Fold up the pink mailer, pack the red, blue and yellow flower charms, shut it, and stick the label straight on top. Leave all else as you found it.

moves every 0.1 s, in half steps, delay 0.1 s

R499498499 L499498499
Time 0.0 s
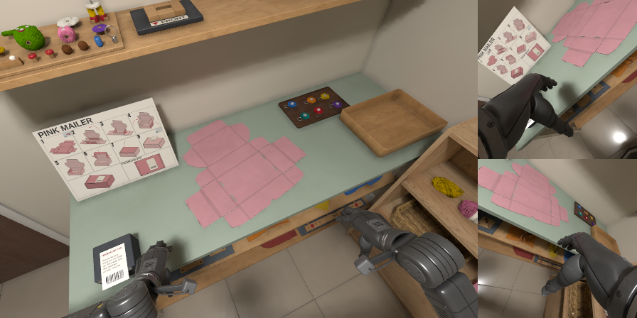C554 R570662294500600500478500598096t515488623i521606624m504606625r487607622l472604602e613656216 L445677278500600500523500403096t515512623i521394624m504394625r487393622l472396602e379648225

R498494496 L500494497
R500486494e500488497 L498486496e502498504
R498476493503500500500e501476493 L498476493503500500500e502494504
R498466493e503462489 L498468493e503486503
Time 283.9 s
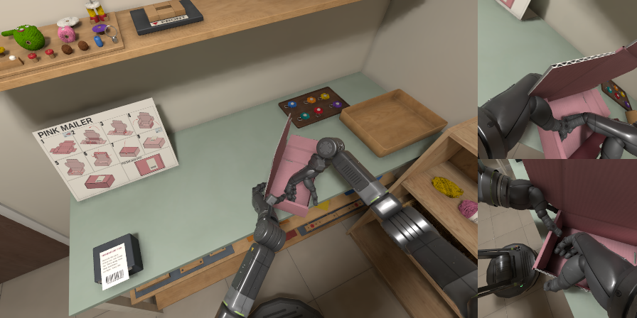C554 R550697339510578439411535530066t513497624i520576625m504579625r488578622l473579609e604655297 L525690347561540569579475445066t501493623i521420625m504405625r488400622l472418609e480680232

hold
hold
R494498489
R490498479
R492500482
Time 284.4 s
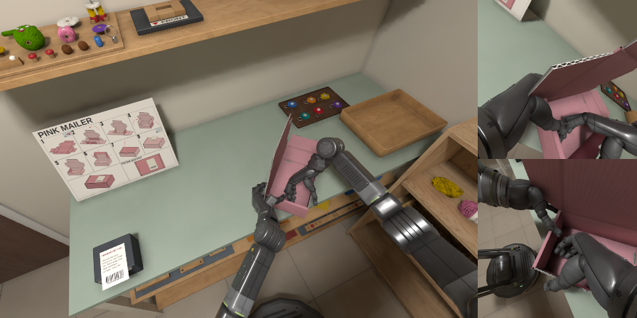C554 R549697339510578439411535530066t513497624i520576625m504579625r488578622l473579609e604655296 L525690347561539569579475444066t500493623i521420625m504405625r488400622l472418609e480680232

R497500492
hold
hold
hold
hold
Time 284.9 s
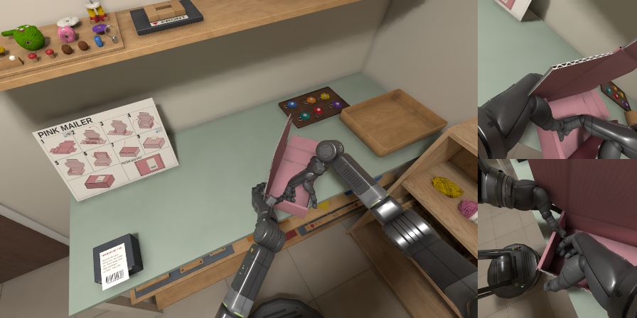C554 R548697336510578439411535530066t513497624i520576625m504579625r488578622l473579609e605657295 L525689347561539569579475444065t500493623i521420625m504405625r488400622l472418609e479680232

R497498497
hold
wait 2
Lt514509501i500485500r500504500l500489498
Lt516517501i500480500m500495500r500499500l500484497
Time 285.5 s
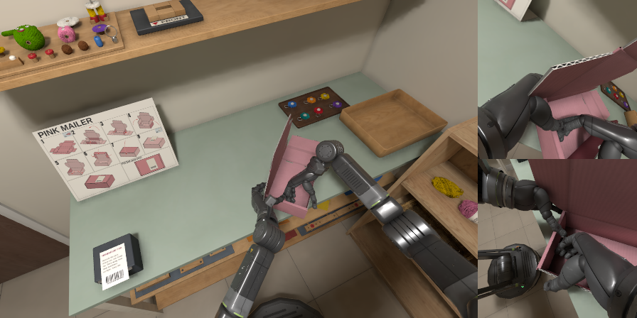C554 R548696336510578439411535530066t513497624i520576625m504579625r488578622l473579609e605657295 L524689347561539569579475444065t500492623i521420625m504405625r488400622l472418609e479680232

Lt518519499i500484500m500493500r500496500l500486496
Lt514515497
Ri500501500 Li500497500l500496498
R500498497 Lt500501500
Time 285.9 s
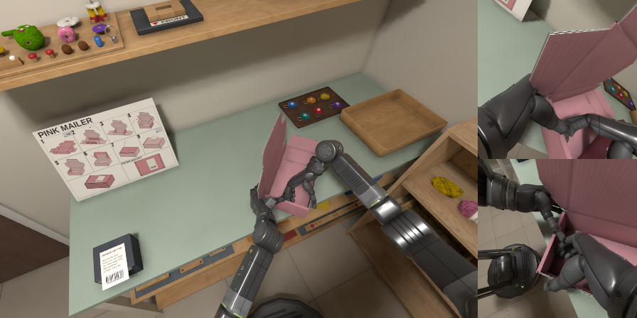C554 R548697336510578439411535530066t513497624i520576625m504579625r488578622l473579609e605657295 L523693347560542568580477444096t520512623i521400625m504398625r488398622l472401605e479680231

Lt492495502
Lt491493502
hold
Lt497497501
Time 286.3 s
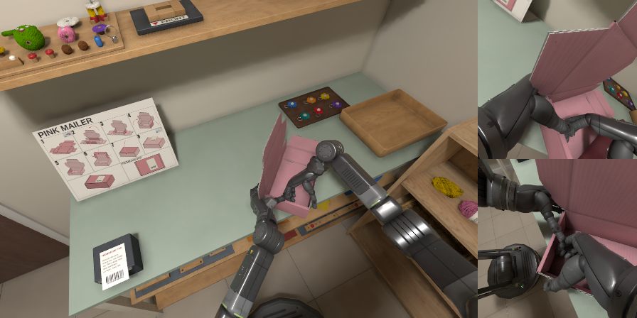C554 R548697336510578439411535530066t513497624i520576625m504579625r488578622l473579609e605657295 L524692347560541569580478444096t518511623i521398625m504398625r488397622l472399604e479680231

hold
Lt497498501
L497498497t497497501
hold
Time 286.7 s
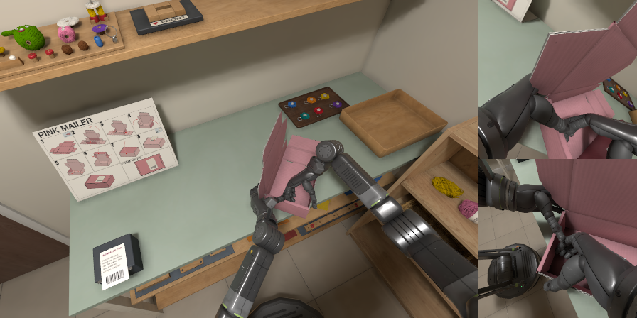C554 R548697336510578439411535530067t513496624i520577625m504579625r488578622l473579609e605657295 L524692347560541569580478444096t516511624i521398625m504398625r488397622l472399604e479680231

Lt497496501
Lt496497501
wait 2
L499502499504498507500
L501506499509496511500t496498500
L503510497509496514500
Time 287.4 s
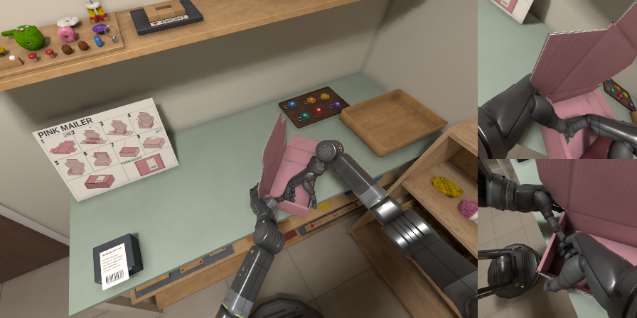C554 R548697336511578439411535530067t513496624i520577625m504579625r488578622l473579609e605657295 L523692347558541570581481444096t517509624i521398625m504398625r488397622l472399604e479680231

Rt500501501 L506512497510496515500
L506516497509496517500t493496500
Rt500503501 L506518497510496518500t490496500
Rt500505500 L507520498510496518500t487496500
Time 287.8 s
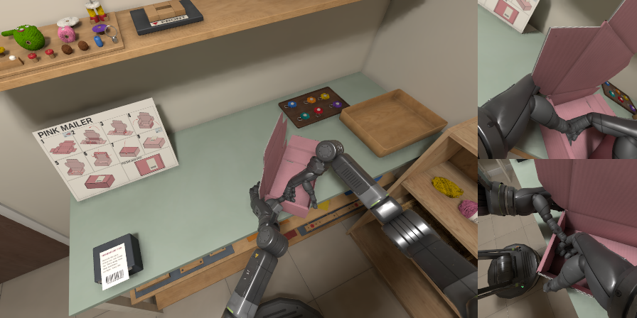C554 R548697336510578439411535530069t513495624i520577625m504579625r488578622l473579609e605657295 L523692347553541574583491445096t522509624i521398625m504398625r488397622l472399604e482681229

Rt500506500 L508524500510496518500
Rt500505499 Lt484495500
hold
Rt500501500 Lt481494500
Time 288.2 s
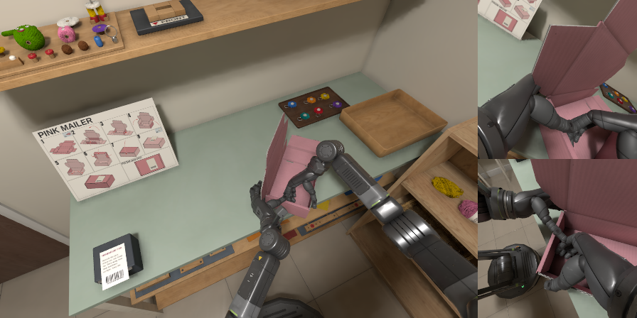C554 R549697336510578439412535531064t513499624i519577625m504579625r488578622l473579609e605657295 L524692347551541576584498445096t526509624i521398625m504398625r488397622l472399604e483682228

Rt499498501 Lt479494500
Rt498497501 Lt477494499
Rt498500501 Lt476494499
Rt498501501
Rt498503501 L500524500502496510500t478494499
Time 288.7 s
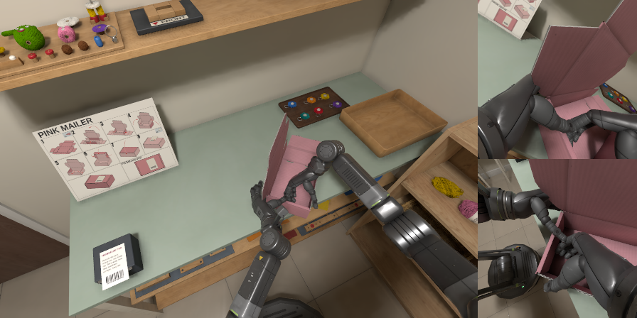C554 R549697336510578438412536531069t512495624i519577625m504579625r488578622l473579609e605657295 L524692347551540576584498445095t524508624i521398625m504398625r488397622l472399604e484682228

Rt499506501 L500526500503496511500
Rt499508501 L503528497506494514500
Rt500509500 L506532497506494517500
Rt500508499 L506530497503496511500
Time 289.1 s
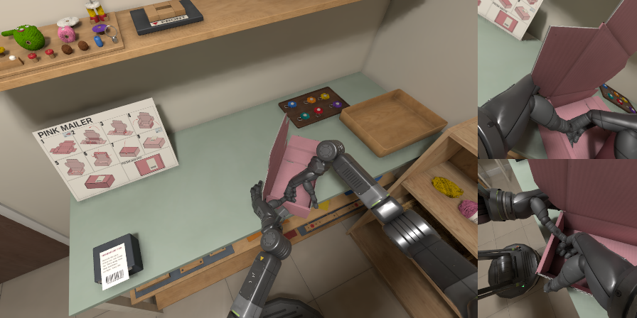C554 R549697336510578438412536531068t512495625i519578625m504579625r488578622l473579609e605657295 L524692347549540577584500446095t524508623i521398625m504398625r488397622l472399604e485682228

Rt500510498 L504528496497498503500t478495499
Rt499506499 L503522497491498497500t478496499e499500501
Rt498499500 L500516497490500493500
Rt496491501 L497508497490500490500
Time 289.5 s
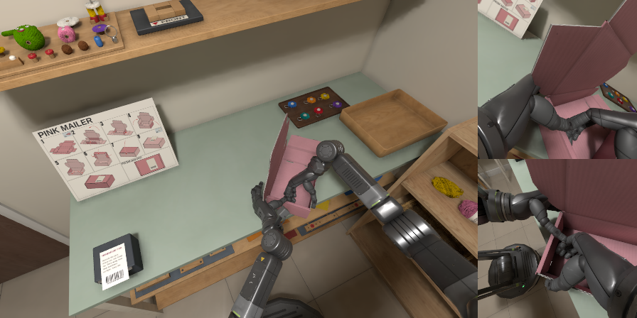C554 R549697336510578438412536531060t513504623i519578625m504579625r488578622l473579609e605657295 L525693346551541576584496446092t524505624i521398625m504398625r488397622l472399604e485682228

Rt496491501 L496502496491502489500t479497498
Rt496494500 L494494495490504488500
Rt497497499 L493490493490506488500
Rt498503500 L494490492t488499499
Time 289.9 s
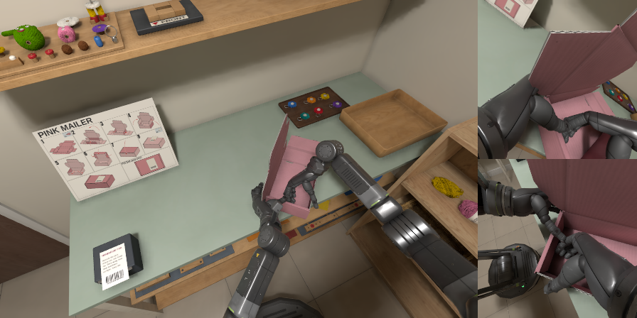C554 R548697336511578438412536530072t511492624i520577625m504579625r488578622l473579609e605657295 L525692346556541572582482446090t513503624i521398625m504398625r488397622l472399604e482682229

Rt500508501 L497494494
Rt501513501 Lt496501499
Rt502514500 Lt498501499
Rt502512499 Lt500501499
